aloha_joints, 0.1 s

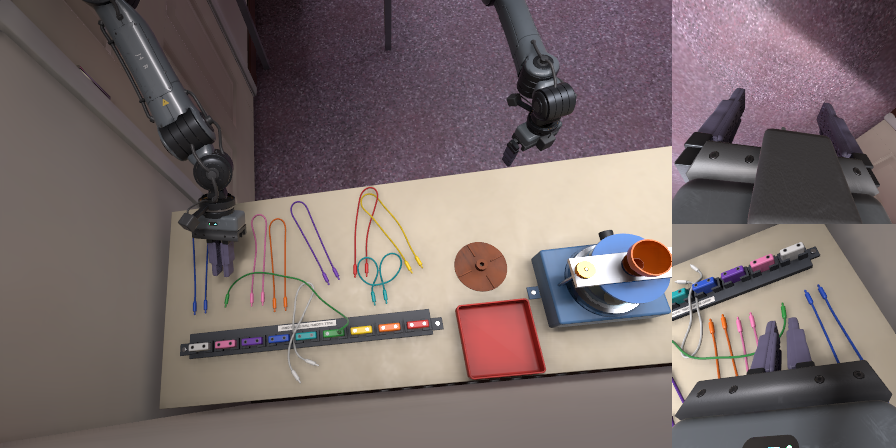R joints 78 99 -110 105 -13 -32 -69, 447 -660 835, 64 -41 -65, -54 -84 1, 14. L joints 5 -1 -17 89 6 -94 12, 444 130 629, 0 0 -100, 0 -100 0, 94. Torso joints 339. Base. Camera 791 -454 1638, -37 5 -93, 43 89 -12
[0.079, -0.018, -0.302, 1.552, 0.099, -1.634, 0.204, 1.00, 1.360, 1.720, -1.921, 1.827, -0.225, -0.551, -1.208, 0.14, 0.339, 0.000, 0.000, 0.000]

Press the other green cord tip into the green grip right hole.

[0.081, -0.019, -0.302, 1.551, 0.099, -1.634, 0.204, 1.00, 1.357, 1.698, -1.921, 1.800, -0.224, -0.543, -1.201, 0.14, 0.339, 0.000, 0.000, 0.000]
